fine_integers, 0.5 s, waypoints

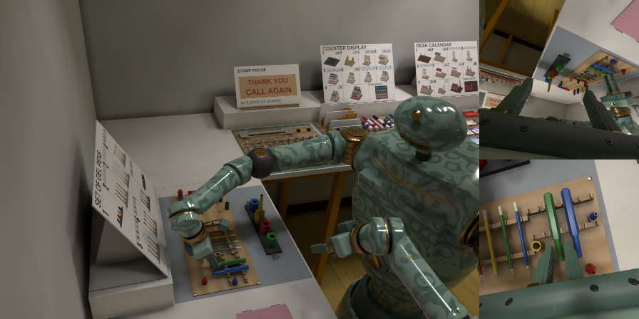R 600 -222 32, -41 11 -91, 25 97 0, 16. L 385 -7 196, -2 -71 -71, 100 -2 0, 80. Base. Camera 990 510 901, -45 -72 -53, -87 50 5
60034,-22181,3220,-3348,-26868,-784,1649,38543,-677,19645,17796,17476,-7417,8000,0,0,0

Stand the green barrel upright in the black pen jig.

60044,-22215,2166,-3355,-26895,-782,1648,38513,-691,19661,17798,17471,-7417,8000,9,-13,0
